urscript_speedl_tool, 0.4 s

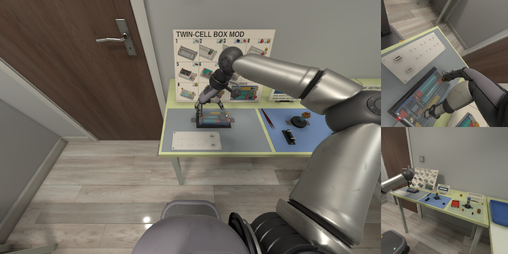R 84 387 359, 34 94 0, -94 34 3, 80, tips 13 -7 104, 20 85 106, 5 86 105, -8 34 55. Base. Camera 457, 0 82 58, 100 0 0

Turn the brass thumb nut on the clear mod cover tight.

speedl(in_tool([0.075, 0.034, -0.011, -0.01, 0.77, 2.01]), a=5)
rq_move(1)
set_thumb([0.000, 0.000, 0.000])
set_index([0.000, 0.000, 0.000])
set_middle([0.000, 0.000, 0.000])
set_ring([0.000, 0.000, 0.000])
set_base([0.000, 0.000, 0.000])
